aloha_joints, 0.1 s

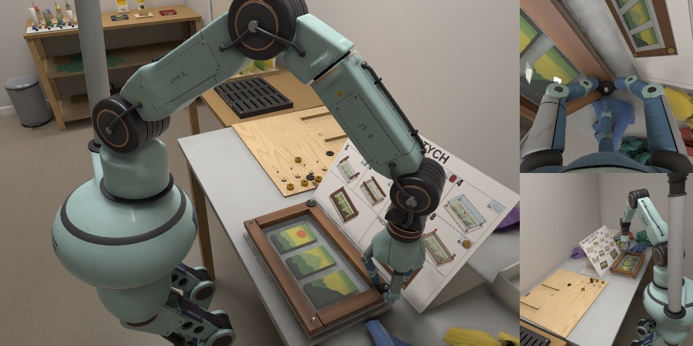R joints 50 43 87 9 45 9, 348 -436 870, 0 0 -100, 42 -91 0, 30, tips 0 -22 146, 19 11 146, -21 12 147. Torso joints 275. Base. Camera -69 -740 1478, 34 73 -59, 91 -42 -1
[0.868, 0.755, 1.521, 0.153, 0.780, 0.164, 0.21, 0.000, -0.022, 0.146, 0.019, 0.011, 0.146, -0.021, 0.012, 0.147, 0.275, 0.000, 0.000, 0.000]

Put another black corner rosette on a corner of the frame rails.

[0.868, 0.755, 1.521, 0.153, 0.780, 0.164, 0.27, 0.000, -0.027, 0.146, 0.023, 0.013, 0.147, -0.023, 0.014, 0.147, 0.275, 0.000, 0.000, 0.000]
